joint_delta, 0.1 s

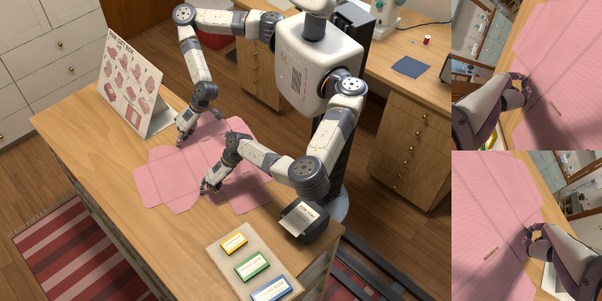R joints 93 47 -118 124 38 -71 78, 486 -189 856, 0 -25 -97, 98 19 -5, 0, tips 33 78 94, 26 107 122, 5 40 64, -10 38 59, -22 37 54. L joints 89 36 -112 117 40 -73 76, 509 119 856, 1 24 -97, -97 25 5, 0, tips 32 -78 95, 30 -109 122, 5 -40 64, -10 -38 59, -22 -37 55. Torso joints 676. Base. Camera 814 915 2092, -26 -59 -77, -88 48 -7

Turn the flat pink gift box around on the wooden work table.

R506492498479518557426500t500500500i503497501m500500500r500500500l500499500 L486521498565488428565500t500500500i499505502m500500500r500500500l500501501 B500500500
